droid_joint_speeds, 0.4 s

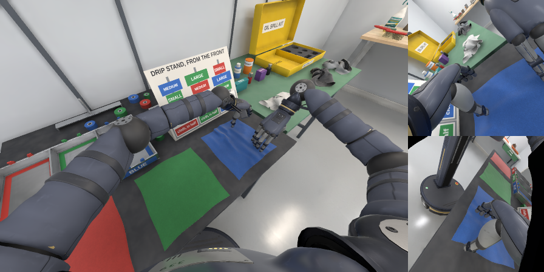R joints 48 58 -42 90 107 -104 -91, 445 -325 40, 0 0 -100, -51 86 0, 85, tips 14 -3 125, 21 97 126, 4 97 125, -13 98 122, -28 97 106. L joints 78 -11 -86 52 76 -40 1, 592 -253 41, 8 -15 -98, -46 87 -18, 85, tips 15 3 125, 21 -97 125, 4 -97 125, -12 -97 121, -27 -95 107. Torso joints 641. Base. Head -8 50. Camera 127 -11 508, 64 -9 -77, -14 -99 0

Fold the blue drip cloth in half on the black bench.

[-0.05, -0.01, 0.00, 0.19, 0.00, 0.10, 0.18, 0.11, 0.000, 0.000, 0.000, 0.000, 0.000, 0.000, 0.000, 0.000, 0.000, 0.000, 0.000, 0.000, 0.000, 0.000, 0.000, 0.06, 0.16, -0.07, 0.28, -0.04, -0.17, 0.20, 0.11, 0.000, 0.000, 0.000, 0.000, 0.000, 0.000, 0.000, 0.000, 0.000, 0.000, 0.000, 0.000, 0.000, 0.000, 0.000, 0.000, 0.000, 0.000, 0.000, 0.00, 0.00]
